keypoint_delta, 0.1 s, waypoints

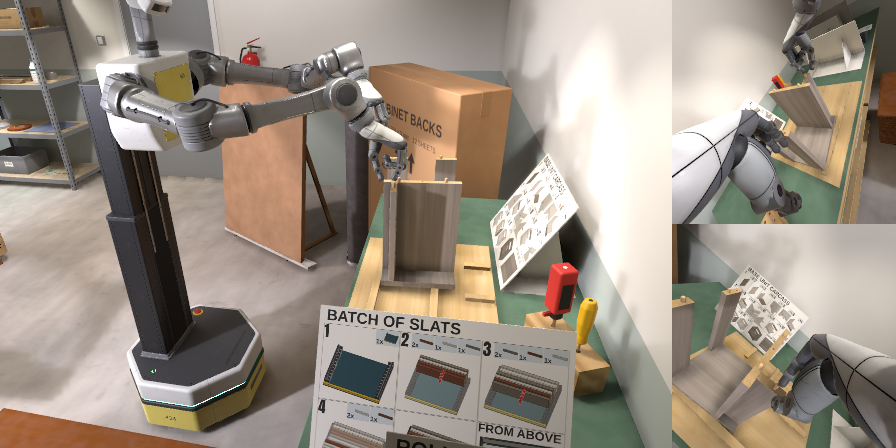R 117 436 1119, 0 100 1, 100 0 -5, 6, tips 16 35 134, 17 67 136, 7 47 80, -11 43 72. L 82 409 1438, 0 100 0, -62 0 79, 67, tips 12 -9 134, 25 -93 135, 7 -93 136, -12 -93 132. Base. Camera 1509, -1 45 89, 100 3 0

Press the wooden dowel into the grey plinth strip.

R501509503493500498502500498t500500501i500500500m500500500r500500500 L501500500497499500499500501t500501500i501501500m500500500r500500500 B500500500
